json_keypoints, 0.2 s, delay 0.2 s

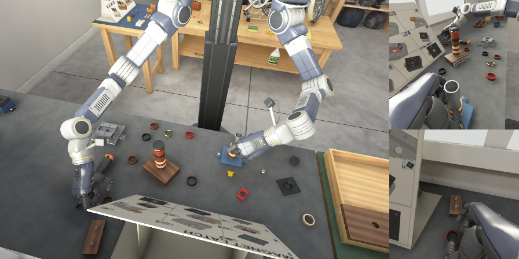R 686 -377 30, 13 50 -86, 97 -25 0, 26, tips 17 19 106, 17 75 107, 6 43 74, -10 40 66, -22 39 60. L 480 38 71, -43 -30 -85, -58 82 0, 18, tips 17 -22 106, 17 -68 108, 6 -43 68, -10 -42 60, -22 -40 55. Base. Camera 953 -118 703, -65 1 -76, -4 100 5
{"right": {"points": [670.1, -436.4, 133.4, 663.9, -371.0, 30.4, 708.0, -382.4, 30.5], "thumb": [16.6, 18.7, 106.4], "index": [16.7, 75.1, 107.5], "middle": [6.1, 43.4, 74.4], "ring": [-9.9, 40.1, 66.0], "little": [-21.5, 38.9, 59.6]}, "left": {"points": [531.4, 74.2, 173.1, 469.2, 53.8, 70.8, 491.4, 22.6, 70.7], "thumb": [16.7, -22.5, 106.4], "index": [17.0, -68.1, 108.0], "middle": [6.2, -43.5, 67.9], "ring": [-9.7, -41.8, 60.2], "little": [-21.8, -40.0, 54.6]}, "base": [0.0, 0.0, 0.000]}

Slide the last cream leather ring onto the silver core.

{"right": {"points": [670.0, -436.6, 133.3, 663.7, -371.1, 30.4, 708.1, -382.6, 30.5], "thumb": [16.7, 18.5, 106.4], "index": [16.5, 74.4, 107.5], "middle": [6.1, 43.2, 74.6], "ring": [-9.9, 40.2, 66.3], "little": [-20.8, 38.9, 59.8]}, "left": {"points": [531.3, 73.4, 165.7, 467.4, 56.0, 63.1, 493.5, 19.2, 63.0], "thumb": [16.7, -18.4, 106.3], "index": [16.0, -74.9, 108.0], "middle": [6.3, -43.5, 69.9], "ring": [-9.7, -41.7, 61.3], "little": [-21.9, -40.0, 55.7]}, "base": [-0.1, 0.0, 0.000]}
